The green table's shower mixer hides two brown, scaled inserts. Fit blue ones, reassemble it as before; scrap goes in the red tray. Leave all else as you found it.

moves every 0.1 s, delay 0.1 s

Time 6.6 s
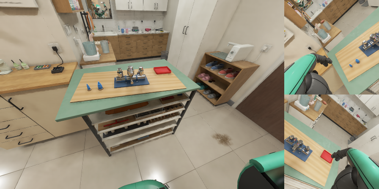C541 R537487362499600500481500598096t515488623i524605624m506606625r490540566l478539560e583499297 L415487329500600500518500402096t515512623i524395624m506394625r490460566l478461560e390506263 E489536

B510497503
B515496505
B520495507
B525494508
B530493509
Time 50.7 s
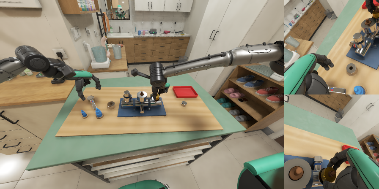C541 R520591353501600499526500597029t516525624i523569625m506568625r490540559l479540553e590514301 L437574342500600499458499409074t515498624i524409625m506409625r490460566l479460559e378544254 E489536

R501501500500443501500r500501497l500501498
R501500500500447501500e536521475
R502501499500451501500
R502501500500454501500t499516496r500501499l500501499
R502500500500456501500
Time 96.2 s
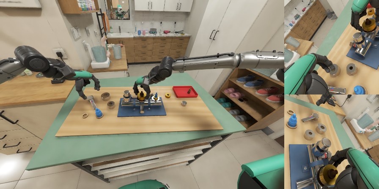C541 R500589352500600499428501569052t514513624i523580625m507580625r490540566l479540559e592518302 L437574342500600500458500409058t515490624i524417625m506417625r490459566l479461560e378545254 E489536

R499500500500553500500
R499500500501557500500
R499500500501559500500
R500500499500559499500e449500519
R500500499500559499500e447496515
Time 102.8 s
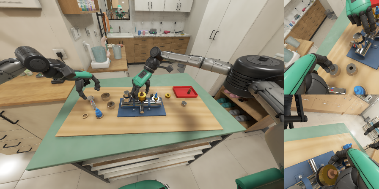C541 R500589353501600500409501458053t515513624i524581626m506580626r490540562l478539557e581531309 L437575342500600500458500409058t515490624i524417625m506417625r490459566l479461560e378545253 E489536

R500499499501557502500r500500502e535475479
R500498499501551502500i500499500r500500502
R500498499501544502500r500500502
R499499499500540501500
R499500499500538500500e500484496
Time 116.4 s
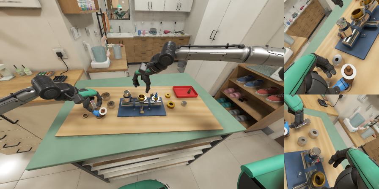C541 R499576353500600500430500571056t515511624i524582626m506582625r490540566l479539559e593518300 L439594335500600500458500409027t515475624i523433625m507433625r490459564l479461558e376550247 E489536

Lr500500501
hold
Rt500501500 Li500499500m500499500
R496495497500496500500t501503500i500499500m500499500 L499500500500499498500t500506500i500494500m500494500
R490489492500489500500t501508500i499496500m500496500r500500498l500500499 L498500500499498494500t500512500i500488500m500488500
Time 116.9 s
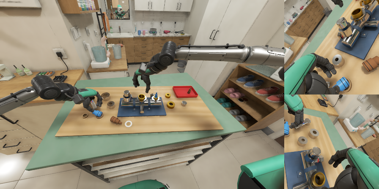C541 R499575352500600500429500570055t515512624i524582626m506582625r490540566l479539559e593518300 L439594335500600500458500409029t515475624i524431625m507431625r490460566l479461560e376550247 E489536

R479486484500477500500t500503500i500499500m500499500r500501500l500500501 L497500500498496489500t500513500i500487500m500487500
R468488476500465500500t500499500r500500501 L496501500497495485500
R460494470500456500500i500501500r500500501l500500501 L495502500496494482500
R458501468500453500500e469513520 L495502501495493482500
R458509468500451500500e463516521 L495502501494493482500
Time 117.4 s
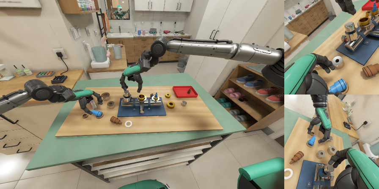C541 R486571342500600500403500526052t515514624i524581626m506581625r490540566l479539560e588520304 L438594335522597496465504406054t515487624i524419625m507418625r490460566l479461560e375551243 E489536

R459515469500451500500e456520521 L495502501494494482500
R462524471500451500500e449526520 L495502500494494482500
R466532475500451500500e445529516 L495502500494494482500
R475538481500451500500e444529511 L496502500495494483500
R483538487500453500500e447526505 L496503501495495485500
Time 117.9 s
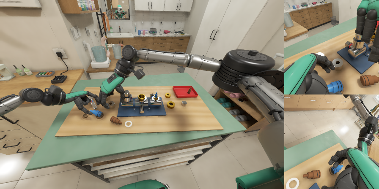C541 R466584328500600500421500438053t515513624i523581626m506581625r490540566l478539560e560533315 L437595335554583490478502403055t515488624i524418625m507418625r490460566l479461560e374552238 E489536

R491533493500461500500e456520501 L497502500495496488500
R496524497500472500500e468513499 L498501500496497491500
R499514499500484500500 L500501500498498495500
R501506500500493500500 L500500500499499498500
R501501500
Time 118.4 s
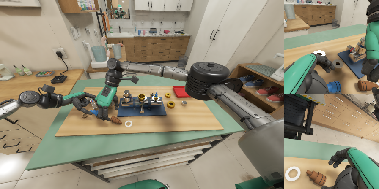C541 R463594325500600499455499411053t515513624i523581626m506581625r490540566l478539560e546539315 L437595335565575488482500402055t515488624i524418625m507418625r490460566l479461560e374554237 E489536

R501500500501500500500
R500499500
hold
hold
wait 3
R501501499t500504500i500497500m500497500 L501502500500501500500t500495500i500503500m500504500
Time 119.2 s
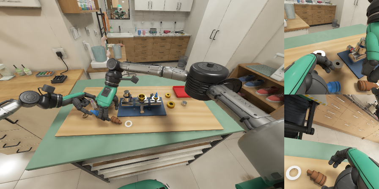C541 R463595326500600500455500411053t515513624i523581626m506581625r490540566l478539560e545539315 L437595335566575488482499402055t515488624i524418625m507418625r490460566l479461560e374554237 E489536

R501505500t500505500i500495500m500495500 L502505500500502500500t500494500i500505500m500505500
R501513500t500505500m500495500 L502511500t500494500m500505500
R500521500t500501500i500499500m500499500 L501517500t500496500i500505500m500505500
R500525500t500505500i500498500m500498500r500500499l500500499 L499521499t500497500i499502500m500502500r500500499l500500499
R500524500t500501500i500498500m500498500r500500499l501500500 L499520499t500499500i500502500m500502500r499500500l501500500
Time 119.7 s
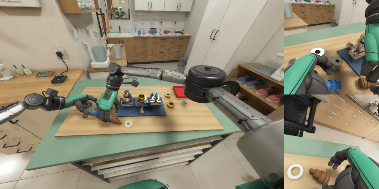C541 R464602326500600500455500411044t515518624i523577626m506576625r490540566l478539560e545543315 L437601335565574487481499402041t515481624i524425625m507425625r490460566l479461560e375556238 E489536

R500517500t500502500m500498500 L500515499t500498500i500502500m500502500r499500500
R500510500t500506499i500495499m500496499r500500499l500500499 L501509500t500500501i500501500m500501500r500500501
R500504500t499500500i500499500m500499500r500500501l500499500 Lt500501500
Rt500499500l500500501 L500501500t500501500
Rr500500501l500500501
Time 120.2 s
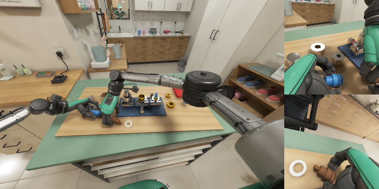C541 R464607326500600500455500411038t515521624i523573626m506573625r490540566l479539560e544546314 L437606335565575487481499402040t515481625i524426625m507426625r490460566l479461560e376558238 E489536

Rm500501500
hold
R501500500t500506500i500494500m500495500 Lt500494500i500506500m500506500
Rt500511500i500489500m500489500 Lt500488500i500511500m500511500
Rt500506499i500497499m500498499r500500499l501500499 Lt500494499i500503499m500503499r500500499
Rt500501500i500498500m500499500r500501500l501500500 Lt501494498i500502499m500503498r500500497l500500498
Rt500506498i500496499m500498499r500500499l500500499 Lt501496498
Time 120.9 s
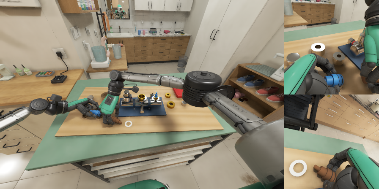C541 R464607326500600500455500411028t515526624i524568625m506569625r490540566l479539559e545546314 L437606335565575487481500402027t515473624i524432625m507431625r490460565l479461559e376558238 E489536

Rt501514497i499490498m500492498r500500497l500500498 Lt501492499i499506500m499507499r500500497l500500497
Rt502521494i499488497m500489497 Lt500492499i499506499r500500497
Rt502521494r500500497l501501497 Lt500491499i499507499m499508499l500499498
Rm499491497r500500497 Lt501490497m500508497r500499498l500499498
Ri498489497l501501498 Lt502489497i500507498m500509497r500499498
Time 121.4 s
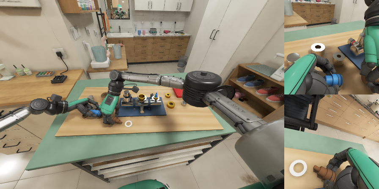C541 R464607326500600500455500411024t515527624i524566625m507566625r490540562l479540556e545546314 L437606335565575487481500402024t514471624i523433625m506431626r490460561l479460556e376558238 E489536

Rr500500497l500500498 Lt502488497r500499498l500499498
Rl500500498 Lt502487497i499508498r500499498
Rr500501497l500500498 Lt502486496m499510497r500499498l500499498
hold
R500496500r500501498l500501498e500495500 L501499499t502484495i499510497m499511496r500499498
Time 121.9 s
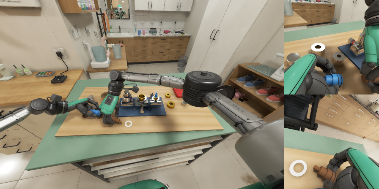C541 R464607326500600500455500411024t515527624i523565625m506566625r490541558l479540553e545546314 L437606335565575487481500402023t515471624i524433625m506431626r490458558l478459553e376558238 E489536

R500490500e501492501 L501497499
R500480499e502489501 L501493499t503482495i498511497m500512496l500500499
R501472498r499501499l500501499e503488502 L500490499
R502460500500501500500e506482502 L500486500
R505451503500503500500e509478502 L500487500t502481494m500509497r499499499l500499499
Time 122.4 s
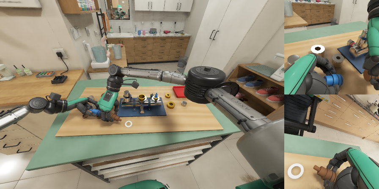C541 R464597326500600500455500411024t515527624i523565625m506566625r490542557l478542552e546541315 L437603335565575487481499402023t515472624i523434625m506434625r490457557l478459552e375557238 E489536

R511444506500507500500r500501499e516474502 L500487500501500503500
R518444510500512500500e526474500 L501489500502500508500
R528451514499518500500e535477499 L504493499503500514500
R536457520499523501500 L506495499504501520500
R543466524499527500500 L507498499504501525500
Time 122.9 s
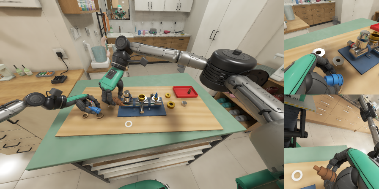C541 R473573331500600500438500421024t515527624i523565625m506566625r490543556l478542551e556531315 L438599335555583489481500402023t515471624i523434625m506433625r489457556l478458551e375554238 E489536

R548475527500529500500 L507499499505501527500
R550483527500530500500e551493485 L507499499506500528500
R552489528500530500500e550495481 L506499499506500529500
R552494529499530500500e545497479 L507500499506500529500
R553498530500529500500e542499477 L507501499505500529500
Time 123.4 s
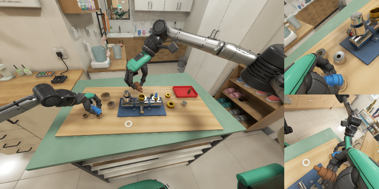C541 R497563344500600500408500461024t515527624i523565625m506566625r490543556l478542551e581526309 L439599335511599497481499402023t515471624i523434625m507433625r489457556l478458551e375552244 E489536

R552502529500529500500 L507501499505501529500t501481494e512502527
R552506529500530500500 L507502499505501528500e513504528
R552507530500530500500 L506501499505501526500e514503526
R552510529500530500500 L505503498504500523500
R551512528500529500500 L504503499504500519500
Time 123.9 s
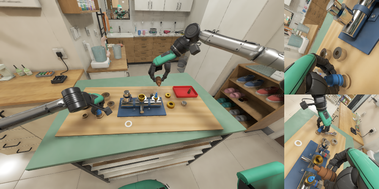C541 R526566360499600500401499517024t515527624i523565625m506566625r490543556l478542551e602527295 L440600335461592507481500402023t515471624i523434625m507433625r489457556l478458551e383554259 E489536

R550515528500529500500 L503506499503500513500
R550517528500530499500 L501507499501500507500
R550518528500530499500 L500507499500500503500
R549521527501529500500
R548524527501528500500e509503489 L500502500
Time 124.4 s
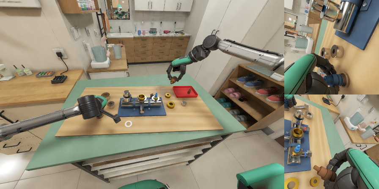C541 R551575373499600499423500563024t515527624i523565625m506566625r490543556l478542551e610531287 L440603335450586510481500402023t515471624i523434625m507433625r489457556l478458551e386556262 E489536

R547526526501526499500e505502493
R546528526500522499500e501504499
R539531523500516500500e499507501
R531536518501511500500e497510506
R519538512501506499500e496508506
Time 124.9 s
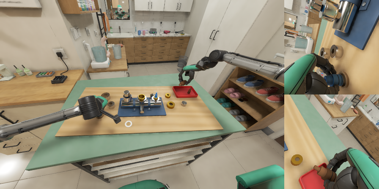C541 R571588384499600499447500585024t515527624i523565625m506566625r490543556l478542551e611533286 L440603335450586510481500402023t515471624i523434625m507433625r489457556l478458551e386556262 E489536

R508541506
R501537501
R499530499
R499517500 Lt500481494i499511497m499508498
hold
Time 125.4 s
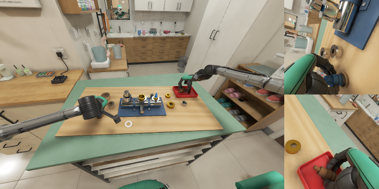C541 R574607386500600500450500587024t515527624i523565625m506566625r490543556l478542551e609538288 L440603335450586510481500402023t515471624i523434625m506433626r489457556l478458551e386556262 E489536

hold
hold
hold
L500500499501500500500
R500501500 L501501499503500500500
L501502498504500500500
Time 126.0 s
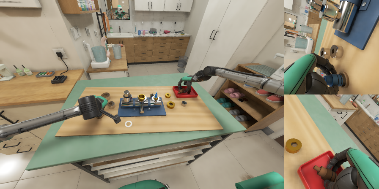C541 R574607386500600500450500587024t515527624i523565625m506566625r490543556l478542551e609538288 L440603335450586510481501402023t513471624i524434625m506433626r489457556l478458551e386556262 E489536

L500502499503500499500
L499502499502500500500t503481494m500509496
L499503500
L500505500501500500500
L500506500
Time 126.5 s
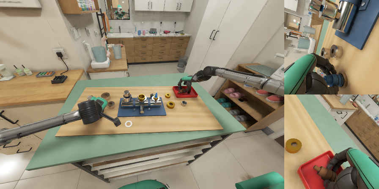C541 R574607386500600500450500587024t515527624i523565625m506566625r490543556l478542551e609538288 L440604335450586514481505402023t514471624i524434625m506433626r489457556l478458551e385557261 E489536

L500506500
L500505500
L501503500
R500500500 L500500500
Rt503521493
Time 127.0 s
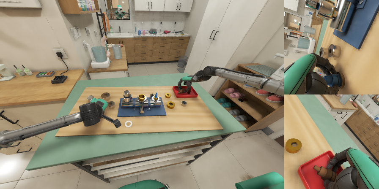C541 R574607387500600500450500587024t515527624i523565625m506566625r490543556l478542551e609538289 L440606335450586515481506402022t513471624i524435625m506433625r489457556l478458551e385558261 E489536

hold
L500500500
Lt504481494i498511496m500509497
hold
Rt502518495i499491497m500493497 Lt504484495i499509497m500507498
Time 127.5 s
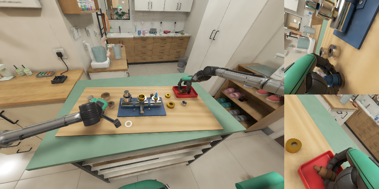C541 R574607386500600500450500587024t515527624i523565625m506566625r490543556l478542551e609538288 L440606335451586514481505402023t514471624i523435625m506433625r489457556l478458551e385558260 E489536

Rt501508498i500496499m500497499 Lt501493498i500504499m500503499
R500500500500501500500t500499500i500501500m500501500 Lt499500500i500500501m500499500
R500500500500502500500t500499500i500501500 Lt500501500i500499500m500499500
Rt500499500i500502500m500502500 Lt500501500i500498500m500498500
R500500500500501500500t500498500i500502500m500502500 Lt500502500i500498500m500498500
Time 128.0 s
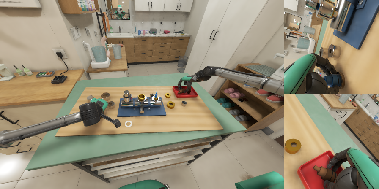C541 R574607386500600500452500588027t515525624i524567625m506568625r490543556l478542551e609538288 L440606335451586514481505402026t513473624i524433625m506431626r489457556l478458551e385558260 E489536

R500499500500501500500t500496500i500505500m500505500r500500501 L500499500t500505500i500495500m500495500
R500492500t500490500i500510500m500510500r500497503l500500503 L502492499t501511500i500490500m500491500r500501502l500500503
R500483500500501500500t500486500i500515500m500514500r500498506l501498505 L505483498r501503504l500501504
R500469500t500485500i500516500m500515500r500499504l500499503 L507473498r500503507l501503506
R500458499500500500500r500500503l501498504 L506466498t501502500r500500504l501502503
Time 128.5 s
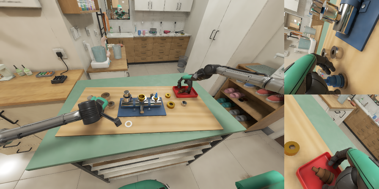C541 R574601386500600500453500588056t514511624i524583626m506583625r490540561l478540555e610536287 L442601334451586514481505402047t514484624i524423625m506422626r490459560l478459555e386556261 E489536

R495458494r500500502 L504465499499500499500t501501500r500500504l501500502
R490467487500499500500l501499503 L502472499499500497500l501500502
R479480476r500500502l500500502 L502481499497501491500r500501503l500500502
R470490466r500500502l500500502 L503489498494502484500
R464500459499499500500r500500502 L504493498492503479500l500501501
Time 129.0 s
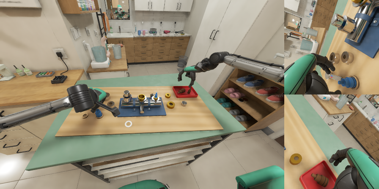C541 R569587380500600500452500588067t514506624i524588626m506588625r490540564l479539558e612533283 L443589334458590512480504402048t515485624i524422625m506421626r490460565l478460558e385553262 E489536

R463506457r500500502 L504494498492504478500r500500501e488493483
R464514458 L504494498493503479500
R465520460500499501500 L503494499494503480500
R471527466 L503497499496502484500
R477530473500498501500 L501497499497502489500
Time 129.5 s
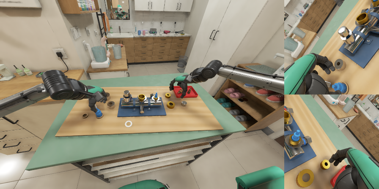C541 R551593360500600501451499587067t514506624i524588626m506588625r490540566l479539560e617535275 L447587332492600502475500403048t515485624i524422625m506421626r490460566l478461559e380551254 E489536

R486528484499499500500e499501503 L501499499498501494500
R494523493
R498513500
R500506500
hold
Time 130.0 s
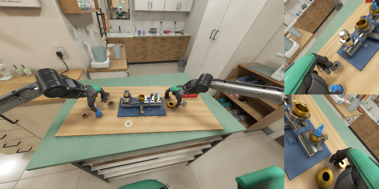C541 R546603354500600500451500587067t514506624i524588626m506588625r490540566l479539560e617536275 L448586332500600499474499403048t515485624i524422625m506421626r490460566l478461559e378551252 E489536

hold
Li500499500
Lt500505501i498493501m499509496
Lt500514501i496484501m499526481
Lt500522500i494480500m499530466
Lt500522498i494482498m501524456
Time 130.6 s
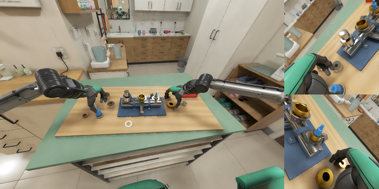C541 R546603354500600500451500587067t514506624i524588626m506588625r490540566l479539560e617536276 L448586332500600499474499403053t515493625i521411626m505440614r490460566l478461559e378551252 E489536

Li495487497m501511471
Li497493498
Lm500501494
Lm500500496
L501499500t500492501i499509502
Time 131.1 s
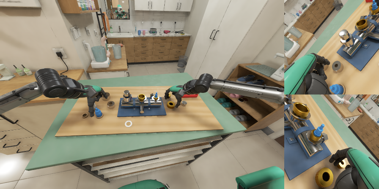C541 R546603354500600500451500587067t514506624i524588626m506588625r490540566l479539560e617536276 L448586332500600500474499403071t515512623i515394624m506457576r490460566l478461559e378551252 E489536

L504498499t501487501i500512502
L509497497t500486499i500511501
L515499495t500488494i500510496
L521501493t500488487i500511489
L527505492t501489484i501513483
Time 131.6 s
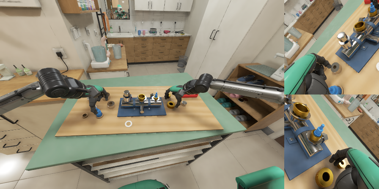C541 R546603354500600500451500587067t514506624i524588626m506588625r490540566l479539560e617536276 L451585331500600500474500403048t515496622i515408625m506457575r490460566l478461559e379551253 E489536

L531507491t501492496i500504498m500500499
L532509490t500493498i501508496m500500497r500500498l501500498
L532509490t499499497i500502495m500500499r500501500l501500500
L531510490500500499500t499498498i500504496r500500499
L531510490t500494498i500505499m500500498r500499498l500499498e515507516
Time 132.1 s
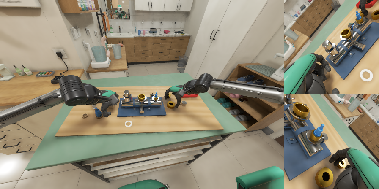C541 R546603354500600500451500587067t514506624i524588626m506588625r490540566l479539560e617536276 L465589327499600500474500403027t516482611i516424612m506457573r490460565l479461558e385555261 E489536

L528510491t500502498i500498498m500500501r500499501l500500501
L525510492t500501501i500501498m500500501r500500501l500500501
L520511494t500497500i501504497m500500499r500500499l500500499
L516509495t500502499i500498499m500500501r500500501l500500501
L510507497r500500501
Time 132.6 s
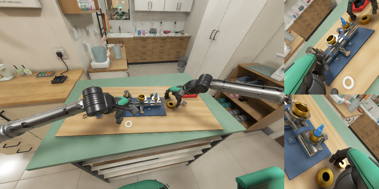C541 R546604354500600500451500587067t514506624i524588626m506588625r490540566l479539560e617536276 L479595322500600500474500403024t515480609i516427608m506457572r490460565l479461558e393560269 E489536

L506506498
hold
hold
hold
L500501500
L499505501
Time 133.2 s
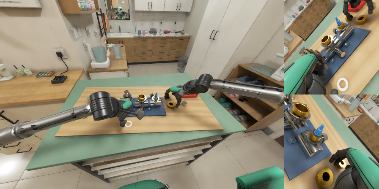C541 R546603354500600500451500587067t514506624i524588626m506588625r490540566l479539560e617536276 L482597322500600500474500403030t516484607i516422608m506457574r490460566l479461560e395562270 E489536

L498510501
L497519501
L499526500
L500529500
L500527499
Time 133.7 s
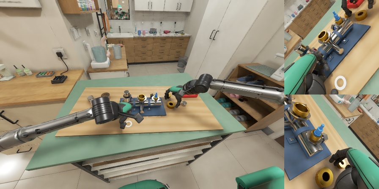C541 R546603354500600500451500587067t514506624i524588626m506588625r490540566l479539560e617536276 L481604322500600500474500403030t516484607i516422608m506457574r490460566l479461560e394564268 E489536

L500521500
L500514500e500502498
L500507500
hold
hold
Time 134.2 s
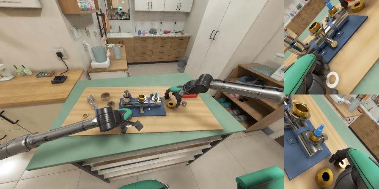C541 R546604354500600500451500587067t514506624i524588626m506588625r490540566l479539560e617536276 L481614322500600500474500403030t516484607i516422608m506457574r490460566l479461560e395567266 E489536

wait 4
L500501500
hold
hold
Lt500498499i500503500
Lt501496499i501505500
hold
L500501499t501495500i501505500
Li501505500
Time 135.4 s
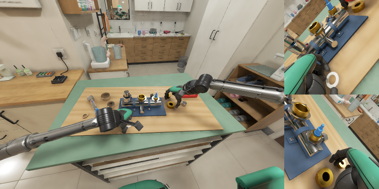C541 R546604354500600500451500587067t514506624i524588626m506588625r490540566l479539560e617536276 L481614322500600500474500403024t516480606i517426608m506457574r490460566l479461560e394567266 E489536

Li500505500
Li500505500
Li499500500
Lt499501499i500501499m500500499r500500499l500500499
Lt500499499i501503499m500500497r500500497l501500497
L500501500
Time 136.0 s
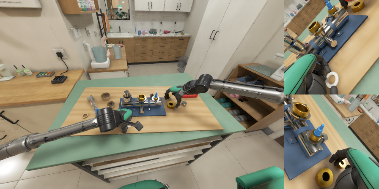C541 R546604354500600500451500587067t514506624i524588626m506588625r490540566l479539560e617536276 L481614322500600500474500403020t517478606i517429607m506457574r490460566l478461560e395567266 E489536

Lt501497499i501504499m500500497r500500497
Lm500500497r500500497l501500497
Lm500500497
Li500505499m500500497r500500497
Lt499498499m500500497r500500497l500499498
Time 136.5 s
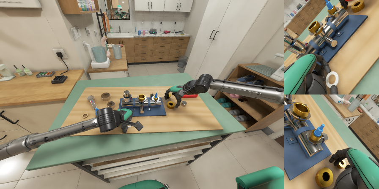C541 R546604354500600500451500587067t514506624i524588626m506588625r490540566l479539560e617536276 L481614322500600500474500403019t518478606i517430607m506457569r490460561l479461555e395568266 E489536

hold
Lm500499497r500499498
hold
Ll500499499
hold
Lr499499499
hold
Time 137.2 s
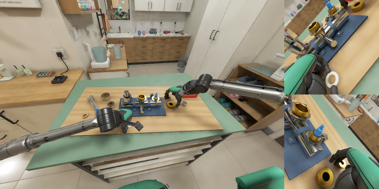C541 R546604354500600500451500587067t514506624i524588626m506588625r490540566l479539560e617536276 L481614322500600500474500403020t517477606i517430607m506456564r490459558l479459552e395568266 E489536

hold
L500496500
L500493500
L500490500
L500490500
L500489500
L500490500
